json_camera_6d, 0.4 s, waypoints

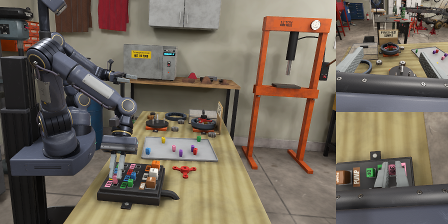R -164 196 801, -8 92 -38, -100 -6 6, 13. L -218 -198 1550, 96 18 -21, -25 29 -92, 110. Base. Camera 472, 5 -97 -25
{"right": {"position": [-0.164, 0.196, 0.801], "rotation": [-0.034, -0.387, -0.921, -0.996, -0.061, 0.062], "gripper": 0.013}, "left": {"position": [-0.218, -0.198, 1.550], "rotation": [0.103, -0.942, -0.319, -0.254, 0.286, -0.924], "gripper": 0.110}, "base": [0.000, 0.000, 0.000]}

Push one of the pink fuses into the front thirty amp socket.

{"right": {"position": [-0.164, 0.198, 0.803], "rotation": [-0.034, -0.387, -0.921, -0.996, -0.061, 0.062], "gripper": 0.000}, "left": {"position": [-0.219, -0.198, 1.550], "rotation": [0.102, -0.942, -0.319, -0.254, 0.285, -0.924], "gripper": 0.110}, "base": [0.000, 0.000, 0.000]}
